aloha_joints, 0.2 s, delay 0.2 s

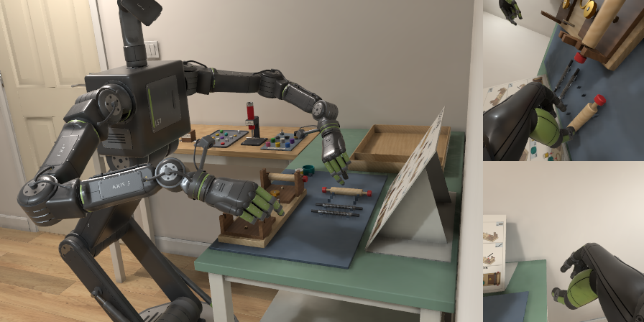R joints 14 63 -15 110 34 -35 75, 562 -340 175, 55 46 -70, 82 -44 36, 19, tips 15 23 124, 16 71 126, 7 44 74, -10 40 66, -22 39 59. L joints 76 45 -90 81 106 -38 -76, 592 167 63, 47 0 -88, -1 100 0, 18, tips 15 -24 124, 15 -70 126, 7 -43 74, -10 -40 66, -21 -39 60. Torso joints 405. Base. Camera 927 -1214 608, -41 85 -31, 91 41 -9
[1.324, 0.783, -1.572, 1.415, 1.848, -0.661, -1.326, 0.18, 0.015, -0.024, 0.124, 0.015, -0.070, 0.126, 0.007, -0.043, 0.074, -0.010, -0.040, 0.066, -0.021, -0.039, 0.060, 0.245, 1.106, -0.254, 1.926, 0.593, -0.606, 1.301, 0.19, 0.015, 0.023, 0.124, 0.016, 0.071, 0.126, 0.007, 0.044, 0.074, -0.010, 0.040, 0.066, -0.022, 0.039, 0.059, 0.405, 0.000, 0.000, 0.000]

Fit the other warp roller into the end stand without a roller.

[1.291, 0.768, -1.562, 1.381, 1.853, -0.649, -1.360, 0.18, 0.014, -0.024, 0.124, 0.015, -0.070, 0.126, 0.007, -0.043, 0.074, -0.010, -0.040, 0.066, -0.021, -0.039, 0.060, 0.247, 1.105, -0.256, 1.924, 0.594, -0.605, 1.300, 0.20, 0.015, 0.023, 0.124, 0.016, 0.070, 0.126, 0.007, 0.044, 0.074, -0.010, 0.040, 0.066, -0.021, 0.039, 0.059, 0.405, 0.000, 0.000, 0.000]
